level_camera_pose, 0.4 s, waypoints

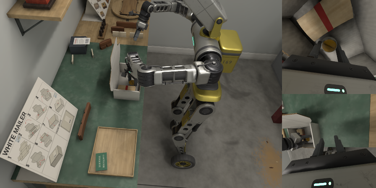R -6 900 1226, -35 89 -29, -2 31 95, 34. L -17 1055 970, 0 100 0, -65 0 76, 48. Base. Camera 1082, 3 77 64, 100 -4 0
R499725557465589471498531595034 L496764493500600500435500576048 B500500500

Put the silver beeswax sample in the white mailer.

R499725556 L496765492500600500435500576063 B501500500
